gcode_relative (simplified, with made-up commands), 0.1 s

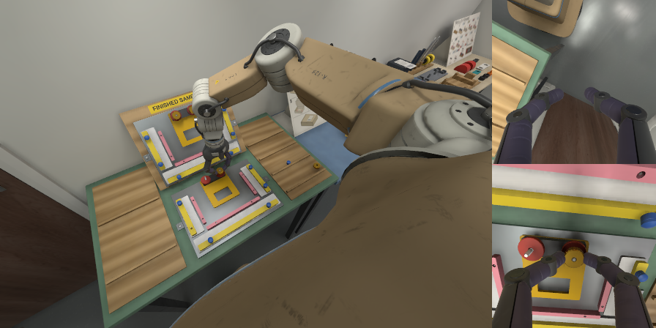R 447 -267 55, 0 0 -100, -13 -99 0, 19, tips 0 -18 146, 0 18 146. L 296 298 150, 0 0 -100, -37 93 0, 26, tips 0 21 146, 0 -21 147. Base. Head -43 52. Camera 73 -51 633, 45 -42 -79, -68 -73 0

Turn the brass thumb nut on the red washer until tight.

T1 G91 G1 X0.0 Y0.0 Z0.0 A0.0 B0.0 C-12.5 S4.7
T2 G91 G1 X0.0 Y0.0 Z0.0 A0.0 B0.0 C0.0 S25.5
